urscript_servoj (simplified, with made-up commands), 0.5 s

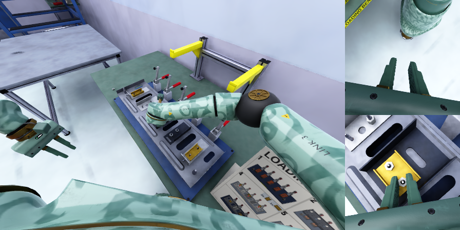R joints 86 -11 -111 77 -150 74 64, 479 143 88, 48 16 -86, 34 -94 1, 15. L joints 87 113 -101 125 -101 86 -118, 222 433 159, -7 -35 -93, -99 17 0, 24. Torso joints 359. Base. Head 10 52. Camera 132 13 588, 61 11 -79, 17 -98 0
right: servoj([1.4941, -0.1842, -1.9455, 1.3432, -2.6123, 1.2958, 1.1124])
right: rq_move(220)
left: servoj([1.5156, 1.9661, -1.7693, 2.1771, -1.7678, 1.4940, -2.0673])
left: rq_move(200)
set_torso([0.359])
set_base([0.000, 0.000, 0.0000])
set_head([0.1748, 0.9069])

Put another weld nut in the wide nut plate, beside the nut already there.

right: servoj([1.4894, -0.1866, -1.9480, 1.3382, -2.6152, 1.2930, 1.1143])
right: rq_move(186)
left: servoj([1.5157, 1.9651, -1.7690, 2.1757, -1.7673, 1.4946, -2.0681])
set_base([0.000, 0.000, 0.0004])
